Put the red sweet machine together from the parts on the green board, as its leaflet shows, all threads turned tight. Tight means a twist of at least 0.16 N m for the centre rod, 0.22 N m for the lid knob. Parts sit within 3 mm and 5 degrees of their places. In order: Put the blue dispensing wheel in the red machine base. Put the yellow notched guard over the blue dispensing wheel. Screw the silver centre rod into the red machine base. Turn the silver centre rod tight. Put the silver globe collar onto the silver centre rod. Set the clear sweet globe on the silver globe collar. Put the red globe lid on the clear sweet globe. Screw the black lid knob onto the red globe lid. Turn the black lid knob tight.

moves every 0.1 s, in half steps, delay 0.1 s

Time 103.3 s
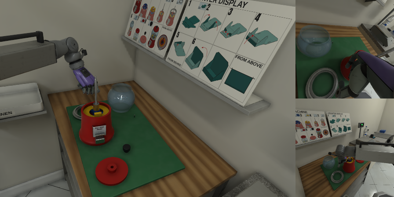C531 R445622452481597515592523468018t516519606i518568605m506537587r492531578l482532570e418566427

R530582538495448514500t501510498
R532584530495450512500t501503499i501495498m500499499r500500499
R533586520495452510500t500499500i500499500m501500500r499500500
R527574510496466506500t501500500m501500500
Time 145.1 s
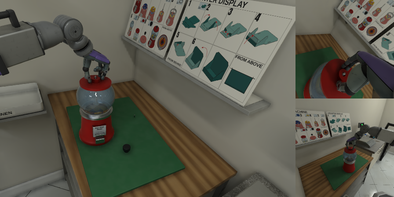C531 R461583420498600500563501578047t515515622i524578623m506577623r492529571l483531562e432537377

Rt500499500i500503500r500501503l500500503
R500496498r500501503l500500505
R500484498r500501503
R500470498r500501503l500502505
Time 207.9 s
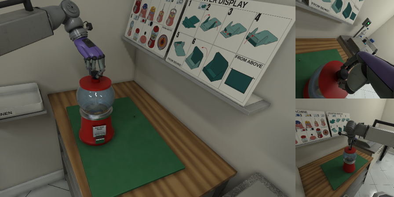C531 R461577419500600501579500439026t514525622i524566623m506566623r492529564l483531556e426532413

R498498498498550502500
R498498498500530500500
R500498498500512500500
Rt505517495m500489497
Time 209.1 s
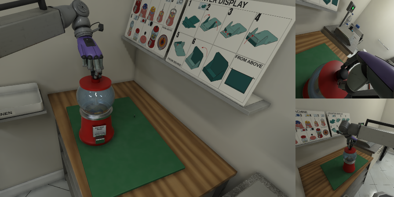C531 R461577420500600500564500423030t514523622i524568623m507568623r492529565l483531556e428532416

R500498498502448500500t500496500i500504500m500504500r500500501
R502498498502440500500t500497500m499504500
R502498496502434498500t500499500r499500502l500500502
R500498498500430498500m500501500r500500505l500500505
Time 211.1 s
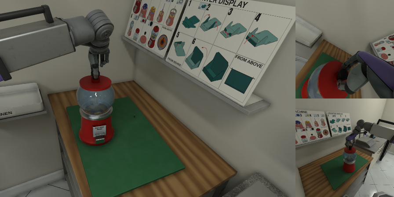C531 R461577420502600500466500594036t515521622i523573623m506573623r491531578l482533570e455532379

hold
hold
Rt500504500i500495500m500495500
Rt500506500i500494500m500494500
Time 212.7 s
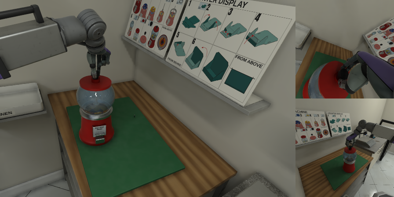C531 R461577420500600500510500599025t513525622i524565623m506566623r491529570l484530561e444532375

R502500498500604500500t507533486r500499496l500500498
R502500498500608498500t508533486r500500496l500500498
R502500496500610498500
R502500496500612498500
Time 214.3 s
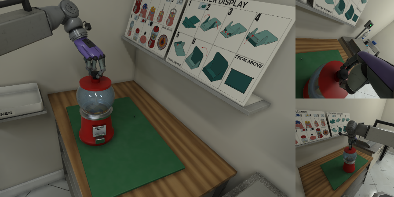C531 R461577420500600501584500445024t511526622i525565623m507566623r492529564l483531556e424532409

R498500496500552500500
R498498496500552502500
R500498496500542502500
R500498496500524502500
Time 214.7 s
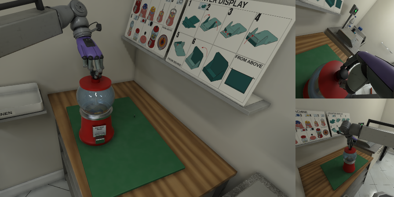C531 R461577419500600501561500421024t511526622i525565623m507566623r492529564l483531556e429531417

Rt516534485
hold
hold
R498498498500502500500t510518495i498491498m499491497r500500499
Rt499500500i500499500m500501500r500499500l501500500
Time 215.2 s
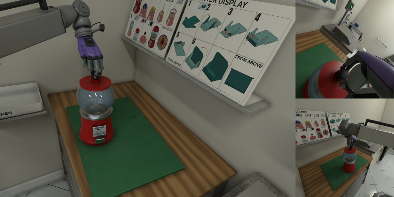C531 R461577419500600501558501419025t511525622i525565623m507566623r492529564l483531556e430531417

Rt500499500i500501500r499500500l499500500
Rr500500499l499500500
R500500498t501500500i499500500m500500499r500501500l500500501
Rt501499500i499500500m500501500l501500500
Rt501495500i500504500m500505500l501500501
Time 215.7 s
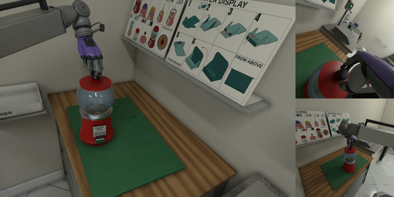C531 R461578419500600501558501418029t510523622i525567623m507568623r492529565l483531556e430532418

Rt503492500i499510500m500509500r500500503l500499505
R500498496t503492500i499514500m499510500r500499506l499500509
Rt503494500m499509500r499501509l499500506
Ri499505500m499505500l500501508
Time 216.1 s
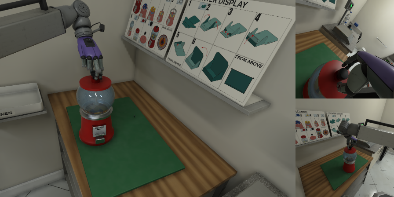C531 R461578419500600501558501418049t514515622i524580623m507579623r492528571l482531563e430532418

Rl500501506
R500492498r500502504l500502506
R500480498l500501502
R504462494500494500500r500501502l500501502
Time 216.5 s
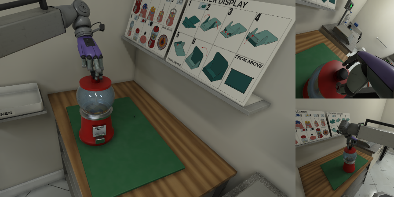C531 R461576419500600501558501418052t515514622i524581623m506581623r492531577l482532569e430530418

R511444489500486500500l500500502
R523436479500472500500
R534440470500456500500
R542450461500446500500
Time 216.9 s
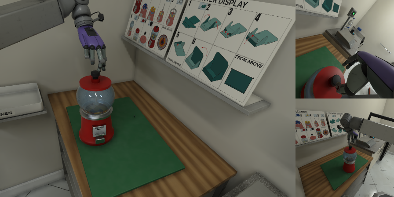C531 R465564416499600500572501431052t515514622i524581623m506581623r491531578l482532570e431520411

R546464459500442498500
R542476463500446498500
R532486470500458498500
R521492481502472498500
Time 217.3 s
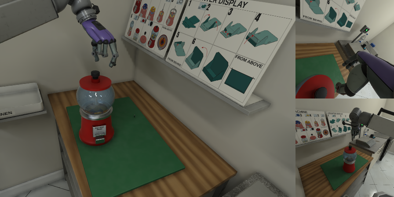C531 R473559409499600500592500461052t515514622i523581623m506581623r491531578l482532570e433516397

R509496489
hold
R500498498500500500500
hold
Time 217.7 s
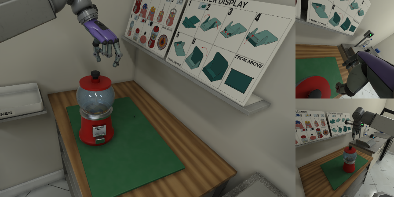C531 R475559408500600500594500466052t515514622i523581623m506581623r491531578l482532570e433516394

hold
hold
hold
hold
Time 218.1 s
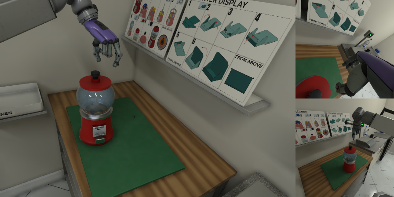C531 R475559408500600500594500466052t515514622i523581623m506581623r491531578l482532570e433516394

hold
hold
hold
hold
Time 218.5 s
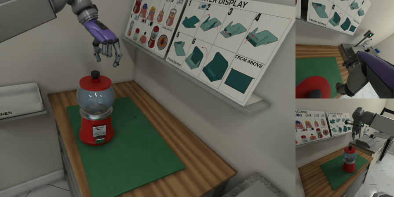C531 R475559408500600500594500466052t515514622i523581623m506581623r491531578l482532570e433516394

done
